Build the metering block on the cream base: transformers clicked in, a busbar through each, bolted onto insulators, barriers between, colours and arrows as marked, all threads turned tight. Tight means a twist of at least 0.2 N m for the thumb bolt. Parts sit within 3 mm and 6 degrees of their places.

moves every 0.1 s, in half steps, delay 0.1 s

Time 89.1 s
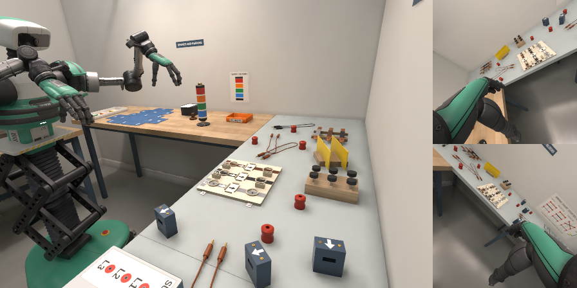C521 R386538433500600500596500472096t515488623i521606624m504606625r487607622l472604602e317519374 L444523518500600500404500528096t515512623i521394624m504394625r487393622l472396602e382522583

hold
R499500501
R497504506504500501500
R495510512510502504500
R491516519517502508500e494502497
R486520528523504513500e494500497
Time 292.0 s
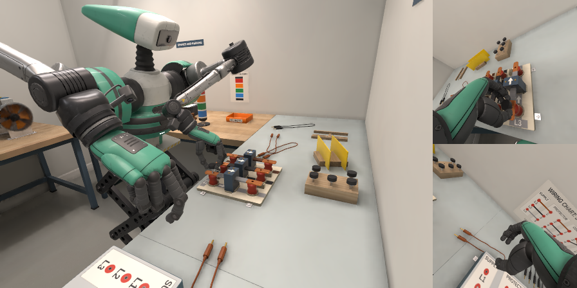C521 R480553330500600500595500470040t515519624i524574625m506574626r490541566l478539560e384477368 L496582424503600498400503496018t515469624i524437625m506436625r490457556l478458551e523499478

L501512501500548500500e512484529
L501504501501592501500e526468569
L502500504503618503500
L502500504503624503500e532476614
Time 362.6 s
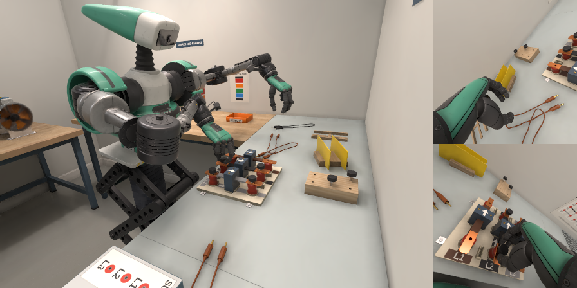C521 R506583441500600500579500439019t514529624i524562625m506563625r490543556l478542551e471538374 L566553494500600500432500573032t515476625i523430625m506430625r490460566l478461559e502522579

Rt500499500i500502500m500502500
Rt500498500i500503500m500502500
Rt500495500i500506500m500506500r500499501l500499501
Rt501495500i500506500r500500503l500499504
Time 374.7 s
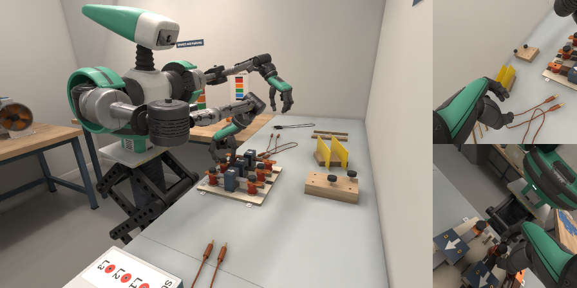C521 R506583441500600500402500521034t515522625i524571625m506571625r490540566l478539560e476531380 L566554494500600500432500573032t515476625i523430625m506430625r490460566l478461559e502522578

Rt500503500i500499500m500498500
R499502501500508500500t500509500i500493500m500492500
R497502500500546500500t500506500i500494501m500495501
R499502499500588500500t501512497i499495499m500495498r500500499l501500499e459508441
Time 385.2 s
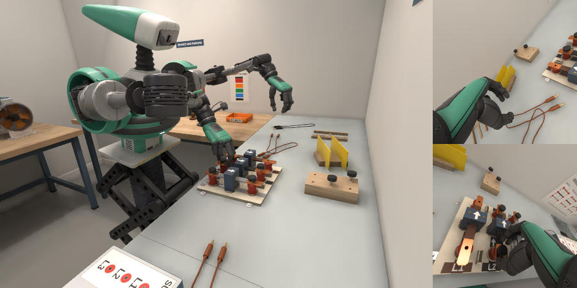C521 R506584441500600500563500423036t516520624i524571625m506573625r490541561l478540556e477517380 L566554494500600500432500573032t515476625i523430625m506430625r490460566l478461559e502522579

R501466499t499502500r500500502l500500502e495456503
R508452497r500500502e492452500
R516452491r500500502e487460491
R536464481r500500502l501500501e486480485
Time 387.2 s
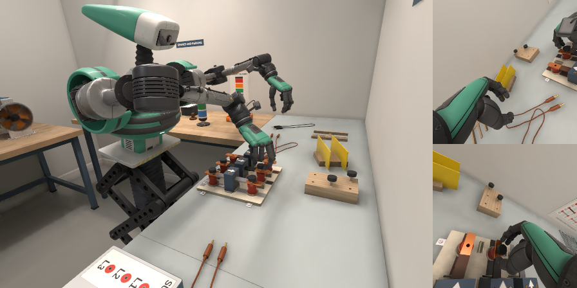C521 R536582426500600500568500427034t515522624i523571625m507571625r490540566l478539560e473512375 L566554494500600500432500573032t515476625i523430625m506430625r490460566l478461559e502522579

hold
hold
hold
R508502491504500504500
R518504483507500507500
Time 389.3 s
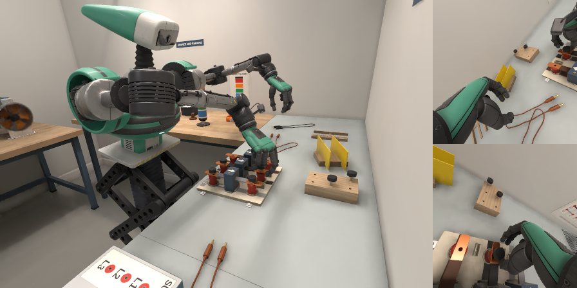C521 R538584422496600503568505426036t507520624i523571625m507571625r490540566l478539560e472514374 L566553494500600500432500573032t515476625i523430625m506430625r490460566l478461559e502522578

R528498498t507502501
R528500487t505505500
R519500476t503507499
R505500470t501509499e489494485
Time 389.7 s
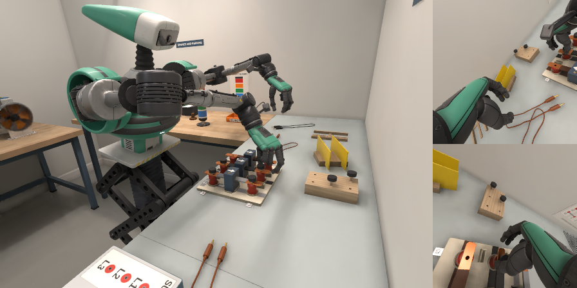C521 R543584423496600503568505426042t516514625i523571625m507571625r490540566l478539560e475515377 L566554495500600500432500573032t515476625i523430625m506430625r490460566l478461559e502522579

R491500468t498509499e485488481
R480500471t494509499e480494474
R469502480t490506499e480498474
R463504496t488500500e486498482
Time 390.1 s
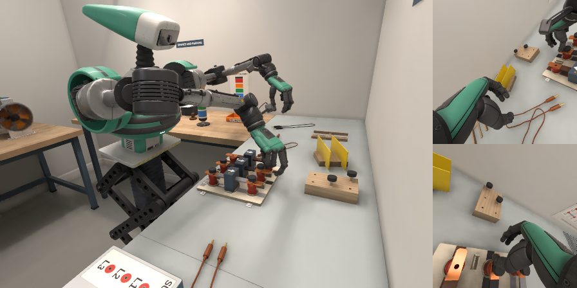C521 R544584418497600503567505426030t525526624i523571625m507571625r490540566l478539560e472514374 L567554495500600500432500573032t515476625i523430625m506430625r490460566l478461559e501522579

R467504513t488493501
R473504527t491488502
R488504535t495485503
R503502535t500486502
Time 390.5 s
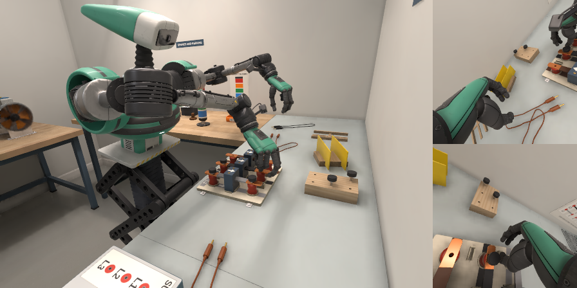C521 R538584419497600504567505426024t510532622i523571625m507571625r490540566l478539560e471514372 L566553494500600500432500573032t515476625i523430625m506430625r490460566l478461559e502522578

R518500524t504491501
R526498513t507496501
R528498498t507501501
R525500487t506505500
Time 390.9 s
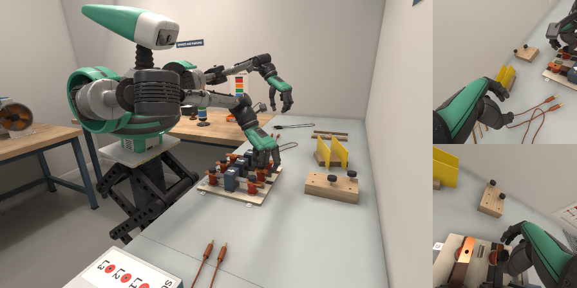C521 R540584424496600503568505427042t510514624i523571625m507571625r490540566l478539560e474515376 L566554495500600500432500573032t515476625i523430625m506430625r490460566l478461559e501522579

R516500476t504508500
R505500470t502509499
R494500468t499511499e483494477
R481500470t494511499e482492476
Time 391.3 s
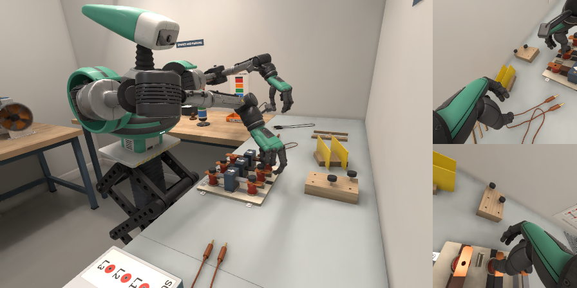C521 R544584421496600504568505426041t521515625i523571625m507571625r490540566l478539560e474515375 L566554495500600500432500573032t515476625i523430625m506430625r490460566l478461559e501522579

R471500479t491509499e483488480
R463502494t488503500e485496481
R464504510t486496500e492500490
R472506526t488490501e501502501
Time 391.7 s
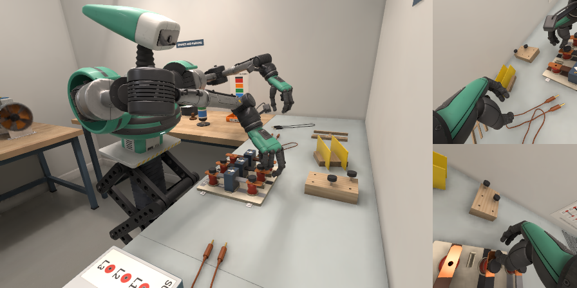C521 R541583417497600503567505426022t521534622i523571625m507571625r490540566l478539560e471513372 L567554494500600500432500573032t515476625i523430625m506430625r490460566l478461559e502522578

R488504535t492485502e512498516
R503502535t498484503
R518500527t503487502
R525500517t508493502
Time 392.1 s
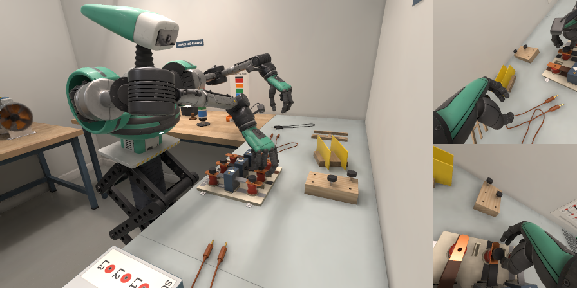C521 R538584422496600503567505426033t504523623i523571625m507571625r490540566l478539560e472513374 L566553494500600500432500573032t515476625i523430625m506430625r490460566l478461559e502522578

R528500501t510499501
R525500487t509503501
R517500475t506506500
R507500468t503509499
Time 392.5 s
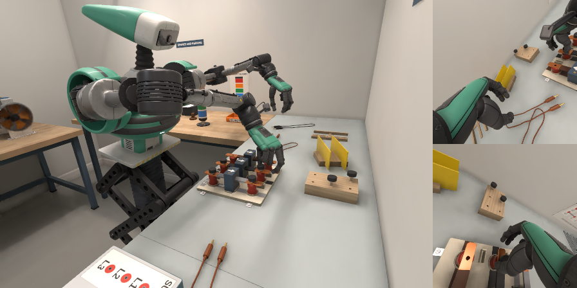C521 R543584424496600503568505427044t515513625i523571625m507571625r490540566l478539560e475514377 L566554495500600500432500573032t515476625i523430625m506430625r490460566l478461559e502522579

R491500468t499510499
R479500473t495511499
R469500480t491508499
R463504494
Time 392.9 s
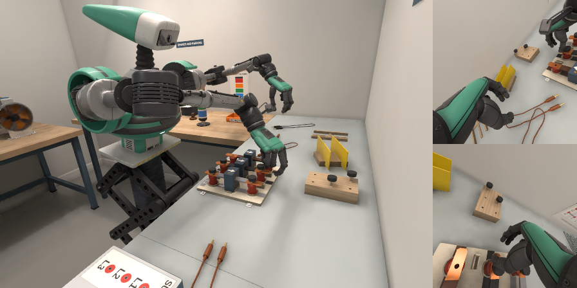C521 R544584419497600504567505426032t527524624i523571625m507571625r490540566l478539560e472514373 L567554495500600500432500573032t515476625i523430625m506430625r490460566l478461559e502522579

R465504512t486495501
R472504526t487489502e503494505
R484504536t491484502
R494502540t497483502
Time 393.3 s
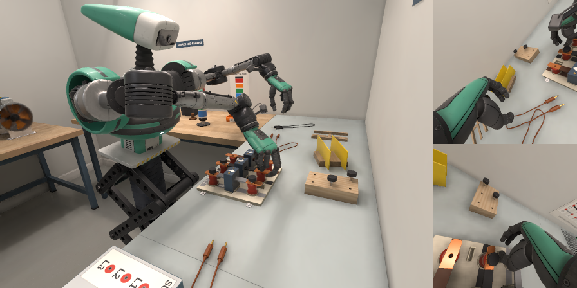C521 R538584418497600504567505426021t511535622i523571625m507571625r490540566l478539560e471514371 L566553494500600500432500573032t515476625i523430625m506430625r490460566l478461559e502522578

R495500536496498496500t502486502
R493496523493500493500t505492501
R491496510495500493500t506501501
R495496503t505505500
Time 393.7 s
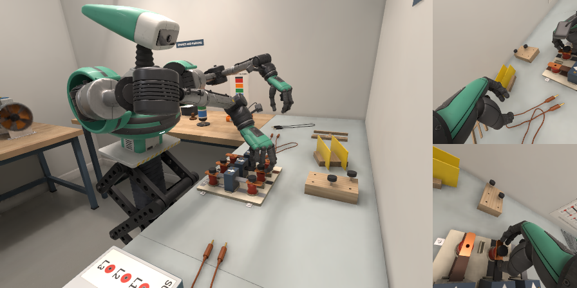C521 R537584425499600501568501426039t509517624i523571625m507571625r490540566l478539560e473513375 L566554495500600500432500573032t515476625i523430625m506430625r490460566l478461559e501522579

hold
hold
R508502491503500505500
R518504483506500508500t501501500
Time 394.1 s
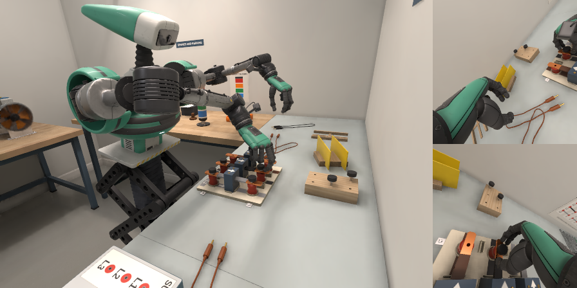C521 R536583426500600500568500426035t514521624i523571625m507571625r490540566l478539560e473513375 L566553494500600500432500573032t515476625i523430625m506430625r490460566l478461559e502522579

R523504489
R528502498
R530500497t501505500
R528500487t501508500
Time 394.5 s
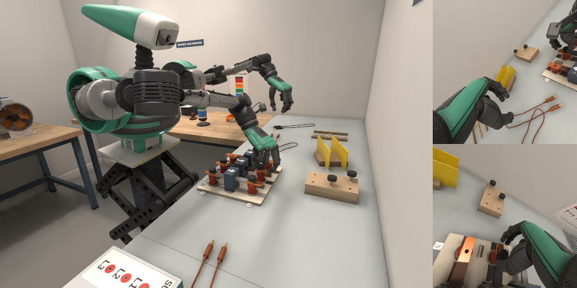C521 R540584424496600503568505427040t514516625i523571625m507571625r490540566l478539560e474515376 L566553494500600500432500573032t515476625i523430625m506430625r490460566l478461559e501522579

R520500475t501510499e495498493
R508500467t499511499e489494485
R493500466500500500500t497510498e483494477
R479500473t493507499e482494476
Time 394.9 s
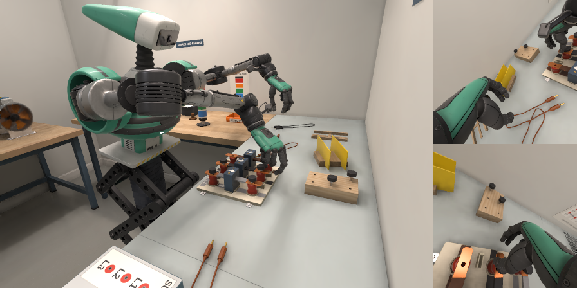C521 R545584421497600503568505426035t521521625i523571625m507571625r490540566l478539560e474515375 L567554495500600500432500573032t515476625i523430625m506430625r490460566l478461559e502522579

R469500486t491501499
R466500499t492496500
R471502514t494492501
R477502525t496490502
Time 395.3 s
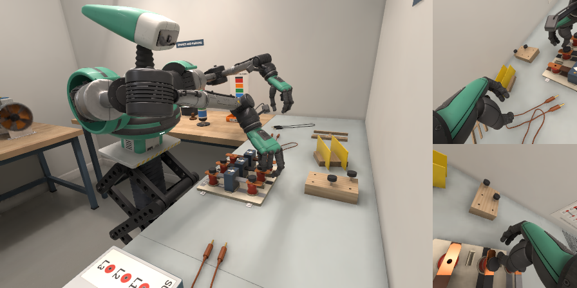C521 R540584417497600504567505426023t515533622i523571625m507571625r490540566l478539560e471514371 L566554494500600500432500573032t515476625i523430625m506430625r490460566l478461559e502522578

R486502533t499488502
R495500536t502488502
R496498534496500496500t505491502
R494498524493494493500t506495501
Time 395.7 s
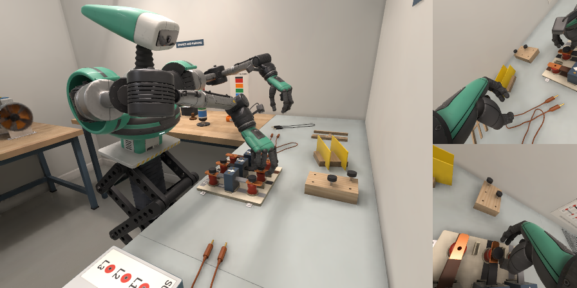C521 R537584422497600504568505427034t509522624i523571625m507571625r490540566l478539560e472514373 L566553494500600500432500573032t515476625i523430625m506430625r490460566l478461559e502522578

R494500513494454495500t504501500e483482482
R496500502499412499500t502504500e452482443
R496500496501388501500
R497502497503382503500e431498430
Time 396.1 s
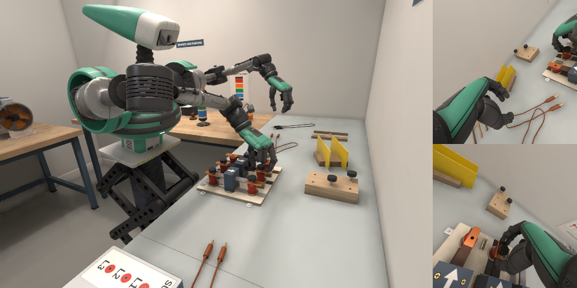C521 R537584426500600499586500450037t515520625i523571625m507571625r490540566l478539560e469511370 L567554495500600500432500573032t515476625i523430625m506430625r490460566l478461559e502522579

R499500499501392501500
R499500499501404501500e459486468
R499500499501412501500
R500500500501418501500
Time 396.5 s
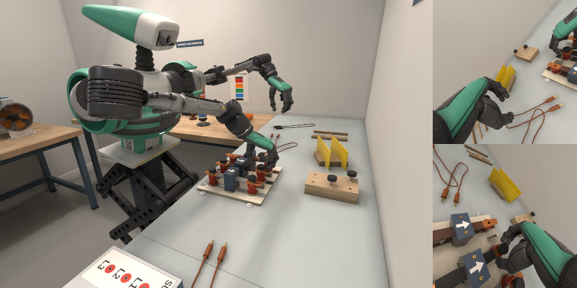C521 R536584425499600499597501523034t515522625i523571625m507571625r490540566l478539560e458510360 L566554494500600500432500573032t515476625i523430625m506430625r490460566l478461559e502522578

R500500500504424501500
R501500501503424503500
R501500501501416501500e508590500
R500498503503408500500e521600513
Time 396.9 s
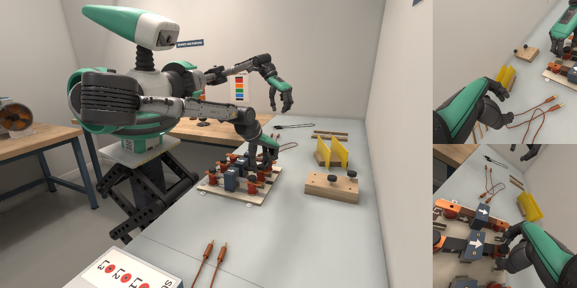C521 R536584425499600499571501570034t515522625i523571625m507571625r490540566l478539560e457515358 L566553494500600500432500573032t515476625i523430625m506430625r490460566l478461559e502522578

R497500500503398500500
R499500501501388501500
R501498501500382500500
R501498501500382500500e579502592
